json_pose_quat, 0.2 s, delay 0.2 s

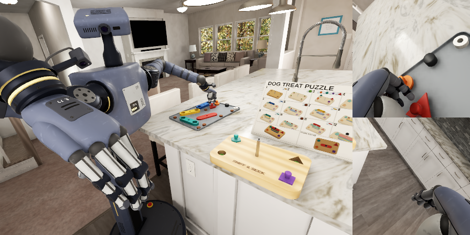R 366 -439 1233, 0 0 -100, 100 0 0, 96, tips 15 -12 123, 21 106 124, 4 106 125, -13 107 122, -28 104 102. L 338 666 962, 0 0 -100, -50 -86 0, 17, tips 15 -24 125, 15 -69 126, 6 -43 74, -10 -41 66, -21 -39 59. Base. Camera 540 -584 1409, -35 85 -40, 94 34 -9
{"right": {"position": [0.366, -0.439, 1.233], "rotation": [0.000, -0.707, -0.707, 0.000], "gripper": 0.096, "thumb": [0.015, -0.012, 0.123], "index": [0.021, 0.106, 0.124], "middle": [0.004, 0.106, 0.125], "ring": [-0.013, 0.107, 0.122], "little": [-0.028, 0.104, 0.102]}, "left": {"position": [0.338, 0.666, 0.962], "rotation": [0.001, 0.965, -0.261, 0.000], "gripper": 0.017, "thumb": [0.015, -0.024, 0.125], "index": [0.015, -0.069, 0.126], "middle": [0.006, -0.043, 0.074], "ring": [-0.010, -0.041, 0.066], "little": [-0.021, -0.039, 0.059]}, "base": [0.000, 0.000, 0.000]}

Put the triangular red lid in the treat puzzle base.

{"left": {"position": [0.337, 0.666, 0.958], "rotation": [0.000, 0.965, -0.261, 0.000], "gripper": 0.000, "thumb": [0.015, -0.034, 0.125], "index": [0.016, -0.058, 0.126], "middle": [0.006, -0.044, 0.073], "ring": [-0.010, -0.041, 0.065]}}
